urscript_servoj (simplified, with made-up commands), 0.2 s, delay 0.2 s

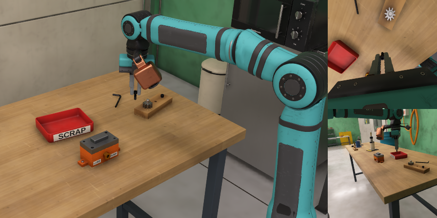R joints 16 0 95 1 84 -135, 642 -161 138, 0 1 -100, -88 -48 -1, 12. Camera 3 1091 850, 34 -81 -48, -90 -42 6
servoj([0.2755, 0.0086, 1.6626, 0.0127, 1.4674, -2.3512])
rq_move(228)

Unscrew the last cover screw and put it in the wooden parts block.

servoj([0.4700, 0.0889, 1.6007, 0.0032, 1.4515, -2.3934])
rq_move(255)
